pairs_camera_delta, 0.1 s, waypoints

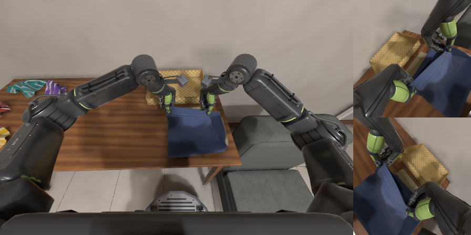R 125 -35 548, 0 80 61, -40 -56 73, 1, tips 13 30 126, 20 46 119, 5 45 114, -13 57 122, -28 49 109. L -28 -31 542, 4 80 60, -35 58 -74, 0, tips 13 -40 123, 22 -50 126, 3 -49 127, -13 -47 121, -28 -49 109. Base. Head 0 52. Camera 1352, 0 -61 -79

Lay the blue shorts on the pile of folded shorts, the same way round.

R: position x=-1 y=-3 z=+24 rotation rx=-2.6 ry=+0.0 rz=+0.1 grip=-1 thumb thumb_x=-1 thumb_y=+14 thumb_z=-3 index index_x=+0 index_y=-5 index_z=-2 middle middle_x=+0 middle_y=-5 middle_z=-3 ring ring_x=+0 ring_y=+0 ring_z=+0 little little_x=+0 little_y=+1 little_z=+0 | L: position x=-1 y=-3 z=+24 rotation rx=-2.1 ry=+0.1 rz=-0.1 thumb thumb_x=+9 thumb_y=-38 thumb_z=-23 index index_x=-5 index_y=+28 index_z=-15 middle middle_x=+3 middle_y=+15 middle_z=-9 ring ring_x=+0 ring_y=-1 ring_z=+0 little little_x=+0 little_y=-1 little_z=+0 | base forward=+0 left=+0 turn_left=+0.0 | head pan=+0.1 tilt=-0.1
